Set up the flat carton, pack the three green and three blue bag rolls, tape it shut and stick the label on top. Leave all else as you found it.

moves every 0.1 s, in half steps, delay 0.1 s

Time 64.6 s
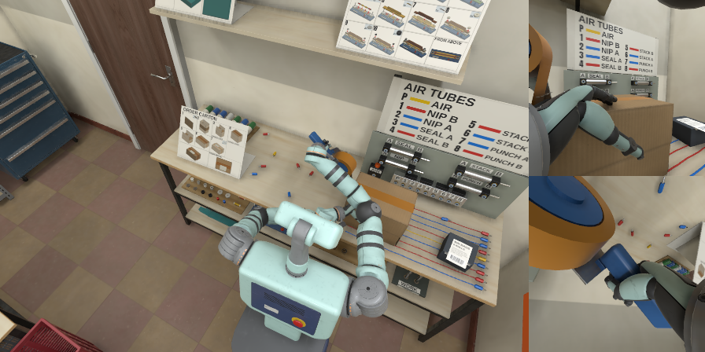C550 R559743497560493579462585537000t537556582i516530581m505526568e585748405 L598787428585548480456546423081t513510603i518412605m504409605e482800436

R482528509485494485500
R482528510485494485500
R480528508485492485500
R482528507485492485500
R487524505487494485500
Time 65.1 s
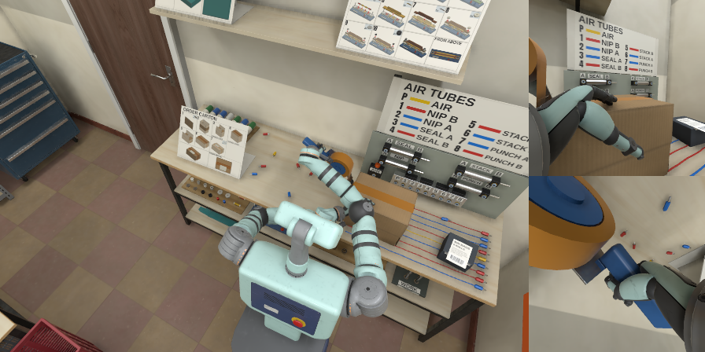C550 R554751500555494584472593525000t537556582i516530581m505526568e579749406 L598787428585548480456546423081t513510603i518412605m504410605e482800436

R493520503488496487500
R507514495491498492500 Lm492526500
R519508488495498495500
R523506486
R520510490
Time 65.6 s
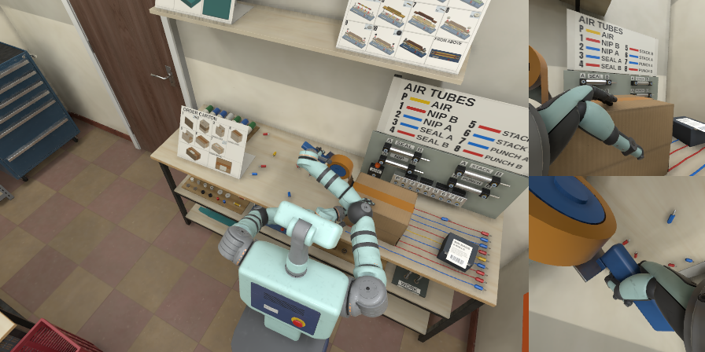C550 R553757500551496586479596518000t538557582i516530581m505525568e578751406 L598787428585548480455546423081t513510603i518412605m504410605e482800436

R516504493
R509500496495500495500
hold
Rt497514485
hold
R509502494
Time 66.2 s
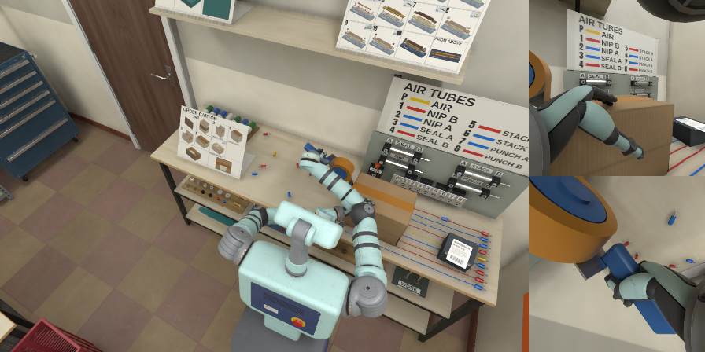C550 R555758499552496586478596518000t538557582i517530581m506524567e581752405 L598787428585548480455546423081t513510603i518412605m504411605e482800436

R514508493
R516512493
R516514493 Lm491525499
hold
hold
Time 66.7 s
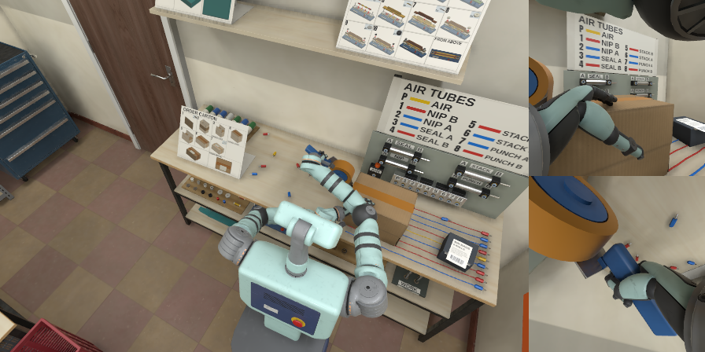C550 R557762498552496585477596518000t538558581i517530581m506523567e583755405 L597787428585548479455546423081t513510603i518412605m504411605e482800436

hold
R520486490501498504500
R537474481507498516500
R543468478508498520500
R541468478508498520500
